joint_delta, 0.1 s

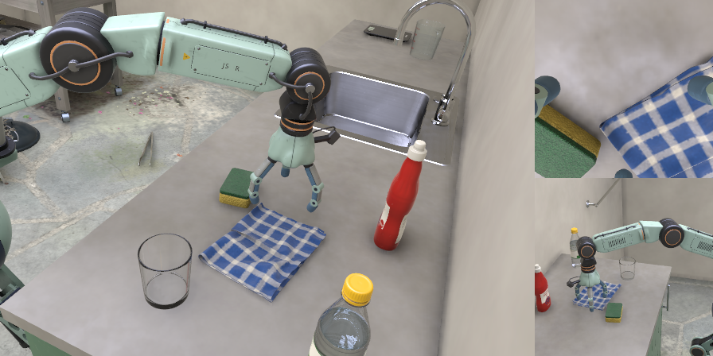R joints -29 48 42 -1 82 99, 561 328 965, -4 6 -100, 34 -94 -7, 111, tips 0 -64 147, 55 32 147, -55 31 147. Torso joints 218. Camera 759 -344 1469, -28 78 -56, 91 40 11

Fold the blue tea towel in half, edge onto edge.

R500502496500502495504t500497500i502501500m497502500
